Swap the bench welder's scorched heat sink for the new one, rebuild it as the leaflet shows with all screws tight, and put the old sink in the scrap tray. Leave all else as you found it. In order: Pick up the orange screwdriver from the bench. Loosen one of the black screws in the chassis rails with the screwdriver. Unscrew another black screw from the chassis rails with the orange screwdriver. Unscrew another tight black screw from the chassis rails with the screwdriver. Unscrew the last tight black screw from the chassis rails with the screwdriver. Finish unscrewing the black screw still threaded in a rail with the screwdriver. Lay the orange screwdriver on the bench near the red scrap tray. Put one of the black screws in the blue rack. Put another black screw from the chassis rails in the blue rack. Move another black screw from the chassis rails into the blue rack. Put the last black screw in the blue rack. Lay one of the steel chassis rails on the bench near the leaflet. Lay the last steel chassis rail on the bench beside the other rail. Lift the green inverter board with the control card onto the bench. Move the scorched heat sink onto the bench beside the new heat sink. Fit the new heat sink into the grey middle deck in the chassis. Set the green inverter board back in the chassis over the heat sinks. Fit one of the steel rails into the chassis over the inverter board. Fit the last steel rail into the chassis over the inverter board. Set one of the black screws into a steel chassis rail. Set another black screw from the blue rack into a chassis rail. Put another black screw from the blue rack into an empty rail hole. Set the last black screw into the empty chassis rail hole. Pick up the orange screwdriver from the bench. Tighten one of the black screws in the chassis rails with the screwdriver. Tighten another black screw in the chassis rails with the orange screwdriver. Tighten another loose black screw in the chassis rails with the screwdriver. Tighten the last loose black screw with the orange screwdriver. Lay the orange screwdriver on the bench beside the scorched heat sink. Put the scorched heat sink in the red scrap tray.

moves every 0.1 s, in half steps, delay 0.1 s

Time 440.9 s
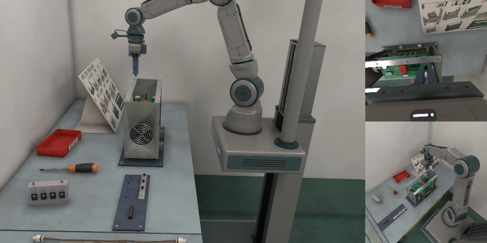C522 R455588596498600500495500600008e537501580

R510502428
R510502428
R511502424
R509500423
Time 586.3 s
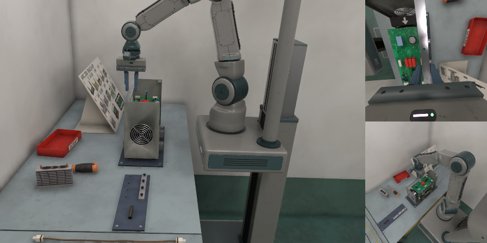C522 R454599574500600497400500496036e530498577

hold
hold
R498498499
hold
hold
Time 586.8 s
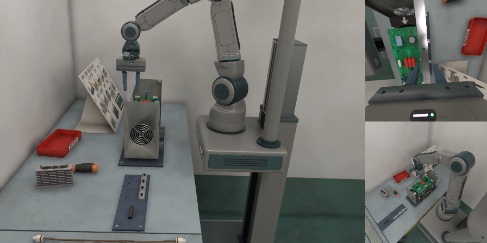C522 R454599573500600497400500496036e530498577

hold
R502490501
R502478501
R503472500
R502474501
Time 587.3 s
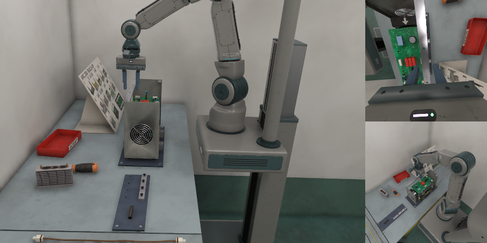C522 R454595573500600497400500496036e533497576

R504478515
R508482530
R510484537
R510486537
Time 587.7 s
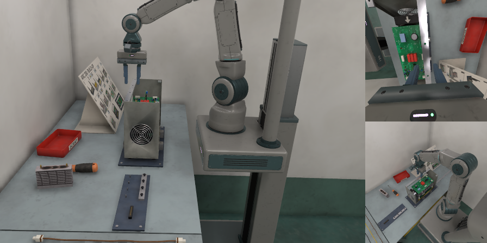C522 R455591578500600497400500496036e536496574

R513492544
R515498551
R517502555
R517500555
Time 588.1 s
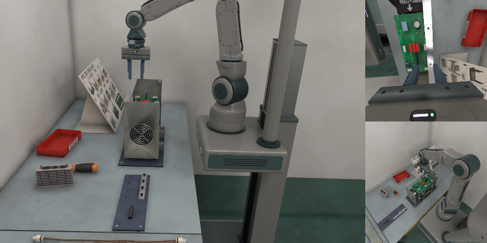C522 R458590588500600497400500496036e538496574

R519498556
R517496552
R511496533
hold
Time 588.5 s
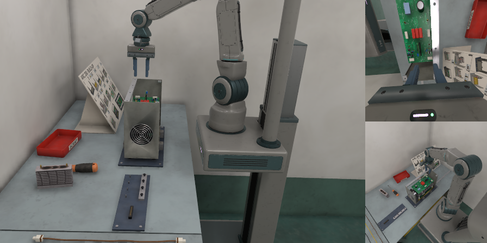C522 R462589599500600497400500496036e539496575

hold
hold
hold
hold
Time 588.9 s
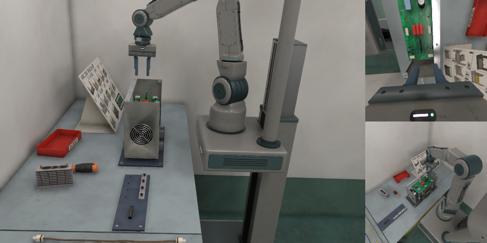C522 R462589599500600497400500496036e539496575

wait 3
R504504528
R510510557
R512514565
R510514561e495506531
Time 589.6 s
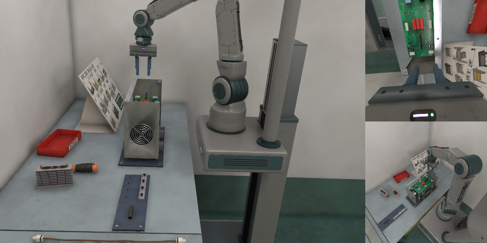C522 R463591607500600497400500496036e538497578

R508510560
R510510564
R513510567
R513512567
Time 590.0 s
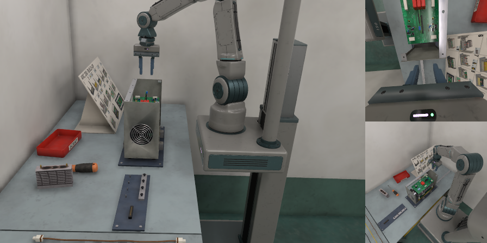C522 R466593622500600497400500496036e536498585

R513510567
R512512565
R509528559
R507546555
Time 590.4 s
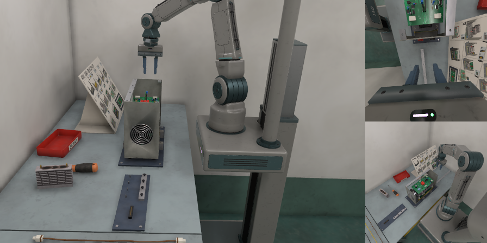C522 R468596635500600497400500496036e534500593

R506554556
R507552558
R509552556
R511554555
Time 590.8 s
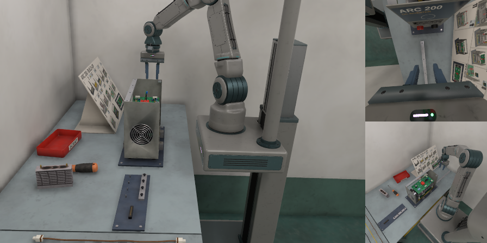C522 R469607647500600497400500496036e531505604

R510552554
R506550556e491530553
R504550555
R504552552
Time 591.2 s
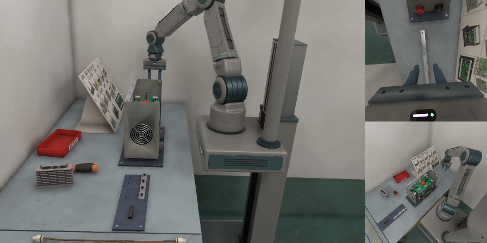C522 R471619659500600497400500496036e528512616

R504550535
R503550522
R504550515
R502552514
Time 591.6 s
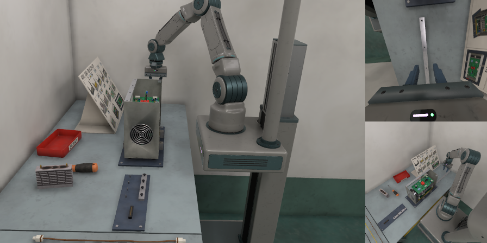C522 R472630667500600497400500496036e525518624

R502552514
R502550514
R503542510
R503534502
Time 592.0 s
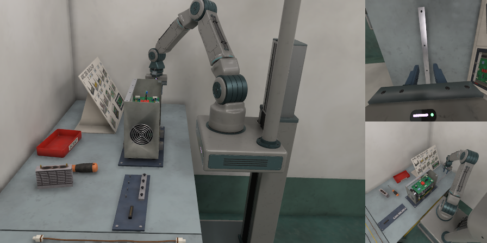C522 R473641670500600497400500496036e523524629

R501530498
R501528498
R500526500
R501524498
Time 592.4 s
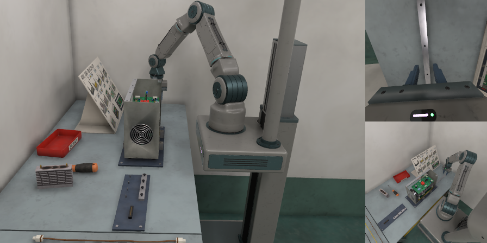C522 R473648670500600497400500496036e521527631

R498516499
hold
R500500500
hold
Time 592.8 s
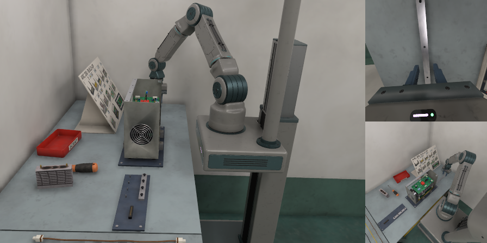C522 R473651670500600497400500496036e520528632

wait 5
R500512500
R500524500
R498528499
R496524499
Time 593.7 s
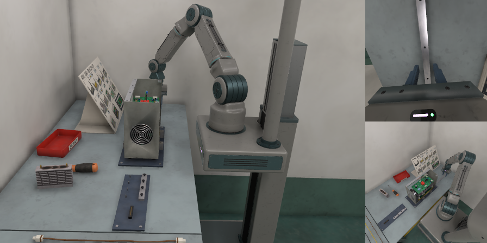C522 R473654670500600497400500496036e519530633

R498518499
R500512500
R502508501
R503506500
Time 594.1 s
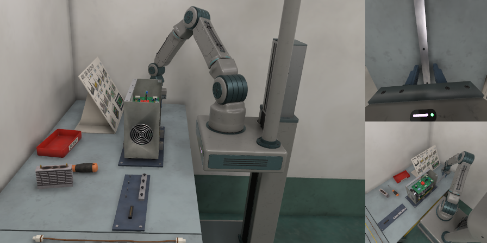C522 R472658669500600497400500496036e517532635

R501504498
hold
hold
hold
R500500500500500500495
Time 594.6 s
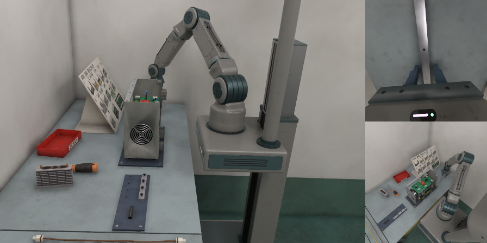C522 R473658669500600497400500496036e517533635

hold
R500500500500500500495
hold
R500500500500500500495
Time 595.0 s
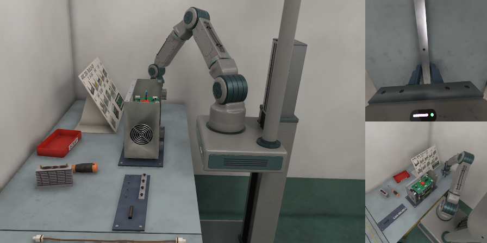C522 R473658669500600497400500496026e517533635

hold
R500500500500500500495
hold
R500500500500500500495
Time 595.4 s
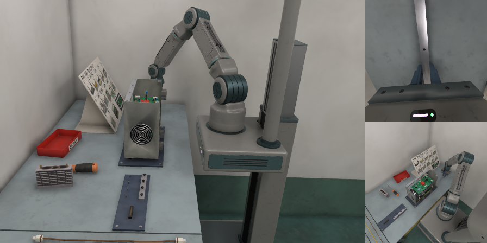C522 R473658669500600497400500496018e517533635

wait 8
R500488500
R500478503
R500472503
R500470500
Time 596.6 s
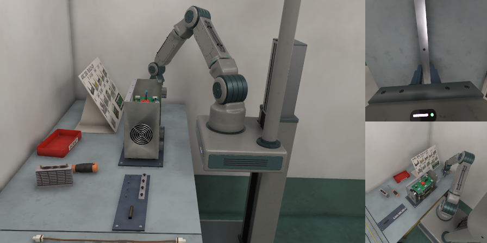C522 R473655670500600497400500496018e519531634

R502458497
R502442497
R504434498
R503434500
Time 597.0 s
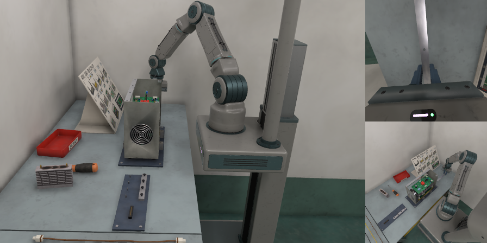C522 R473643669500600498400500496018e522524629

R503436500
R501436498
R500438497
R500440497
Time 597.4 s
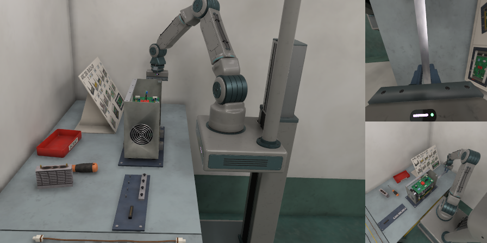C522 R473630669500600497400500496018e527518623

R503440500
R504436501
R502434497
R501434496
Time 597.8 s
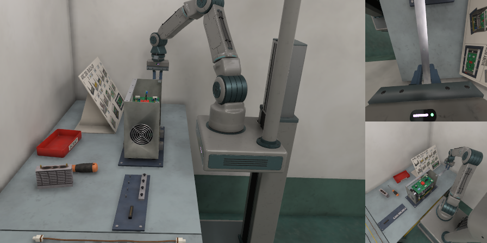C522 R474616669500600497400500496018e530513618

R499438487
R499440477
R500442470
R499444467
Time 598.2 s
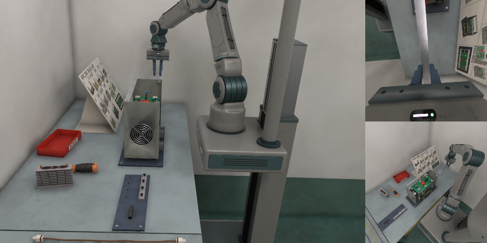C522 R474603664500600498400500496018e533507610

R502444467
R505446466
R507462453
R508478439
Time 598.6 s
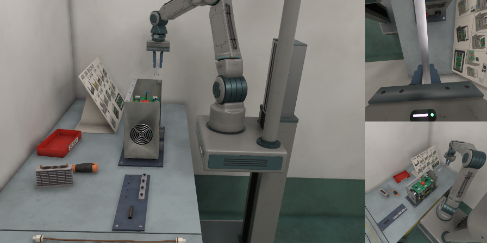C522 R475592656500600498400500496018e536503601

R508486429
R508486429
R509484430
R508484432
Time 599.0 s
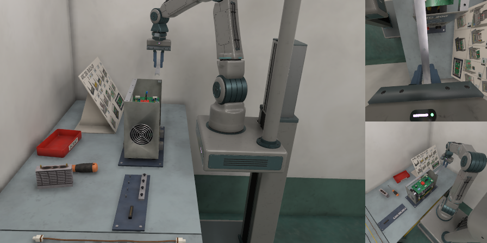C522 R477589639500600498400500496018e539498588

R506492428
R504500426
R504502424
R504502424
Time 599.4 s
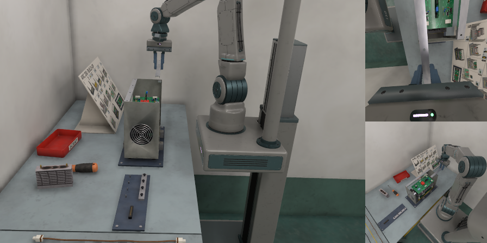C522 R478589625500600498400500496018e543496576

R503500425
R502498430
R505498432
R509498430
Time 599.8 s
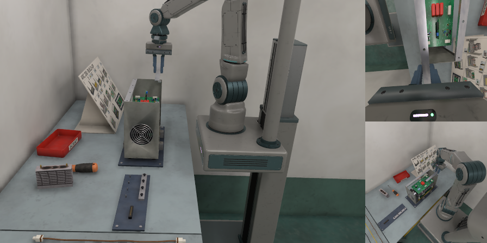C522 R478589609500600498400500496018e547495566

R509500430e519502447
R508502429
R508502429500500500500
R510500428
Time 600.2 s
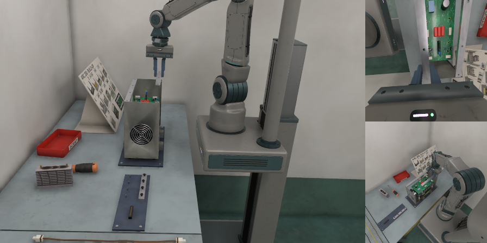C522 R480589593500600498400500496018e552496555

R510498428
R508500432
R506504448
R503506465e507504483
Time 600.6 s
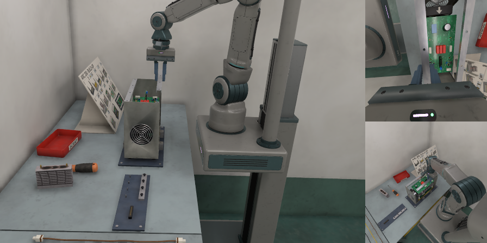C522 R482589579500600498400500496018e557497547

R501508476
R498510479
R498510486
R496510495
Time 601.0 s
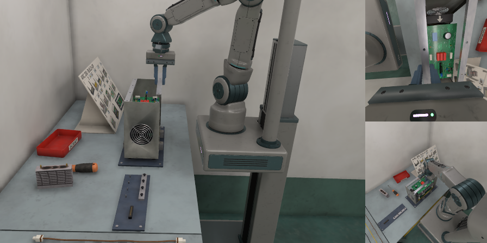C522 R482592574500600498400500496018e557497546

R498508499
R500508500
R500508500
R497510500
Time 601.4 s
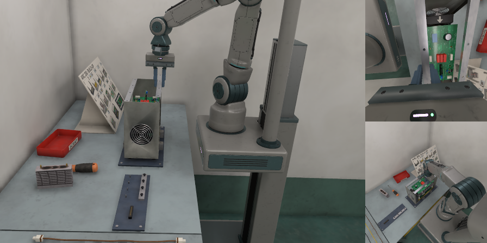C522 R482594574500600498400500496018e556497547

hold
hold
hold
hold
hold
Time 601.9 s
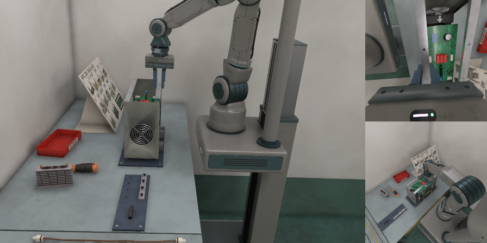C522 R481595574500600498400500496018e556497548

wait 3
R500502500
R500504500
R497504500
R497502500
R497502500
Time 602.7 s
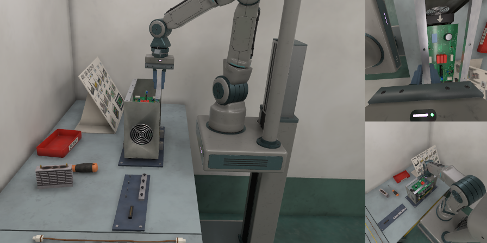C522 R481595574500600498400500496018e555497549

R500502500
hold
R500500500
hold
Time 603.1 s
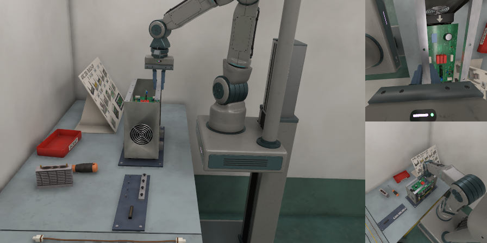C522 R481596574500600498400500496018e555497549

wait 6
R500500500
R500502500
R500504500
R502504501
hold
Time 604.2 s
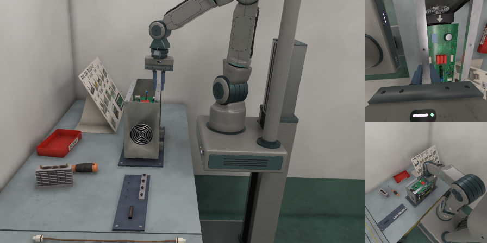C522 R481597574500600498400500496018e555497549

R502502501
R500504503
hold
R499502502
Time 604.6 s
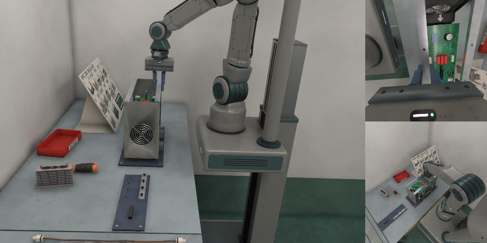C522 R481597574500600498400500496018e554496550

hold
hold
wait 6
R502500501
R502502501
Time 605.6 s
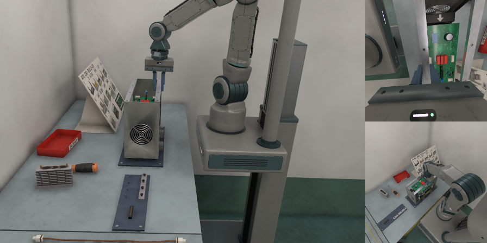C522 R481598574500600498400500496018e554496550

R502504501
hold
R500504500
R500504500
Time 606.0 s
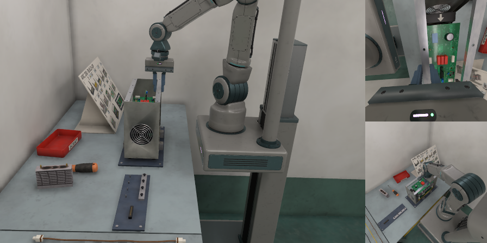C522 R481598574500600498400500496018e554496550

hold
R500502500
hold
R502502501
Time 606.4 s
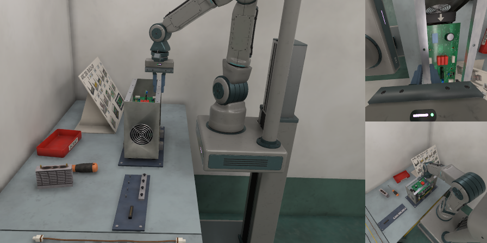C522 R481599574500600497400500496018e554496551

hold
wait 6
R500502500
R500502500500500500518
hold
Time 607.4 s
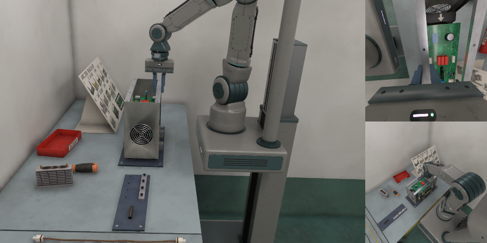C522 R481599574500600497400500496037e554496551

hold
hold
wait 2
R500488500
R500476500
